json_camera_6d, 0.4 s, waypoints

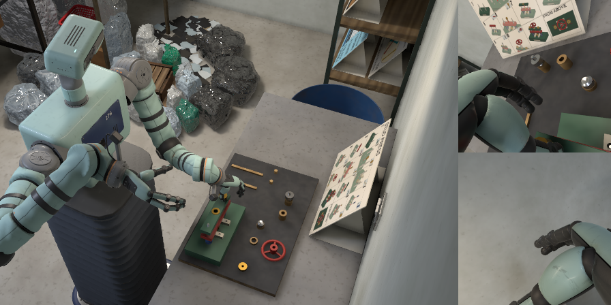R -123 73 1196, 89 -6 45, 33 77 -55, 81, tips 13 -10 103, 18 89 104, 3 90 105. L 8 148 1793, -2 66 75, -90 31 -30, 48, tips 12 -8 104, 20 -68 105, 5 -68 106. Base. Camera 1608, 1 -66 -75
{"right": {"position": [-0.123, 0.073, 1.196], "rotation": [0.310, -0.634, -0.708, 0.330, 0.770, -0.545], "gripper": 0.081, "thumb": [0.013, -0.010, 0.103], "index": [0.018, 0.089, 0.104], "middle": [0.003, 0.090, 0.105]}, "left": {"position": [0.008, 0.148, 1.793], "rotation": [0.436, 0.680, -0.589, -0.900, 0.314, -0.304], "gripper": 0.048, "thumb": [0.012, -0.008, 0.104], "index": [0.020, -0.068, 0.105], "middle": [0.005, -0.068, 0.106]}, "base": [0.000, 0.000, 0.000]}

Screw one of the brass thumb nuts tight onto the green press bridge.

{"right": {"position": [-0.124, 0.071, 1.196], "rotation": [0.309, -0.636, -0.707, 0.330, 0.769, -0.547], "gripper": 0.081, "thumb": [0.013, -0.010, 0.103], "index": [0.018, 0.089, 0.104], "middle": [0.003, 0.090, 0.105]}, "left": {"position": [-0.017, 0.143, 1.798], "rotation": [0.465, 0.674, -0.574, -0.885, 0.340, -0.318], "gripper": 0.040, "thumb": [-0.005, -0.015, 0.101], "index": [0.020, -0.068, 0.105], "middle": [0.005, -0.068, 0.106]}, "base": [0.000, 0.000, 0.000]}
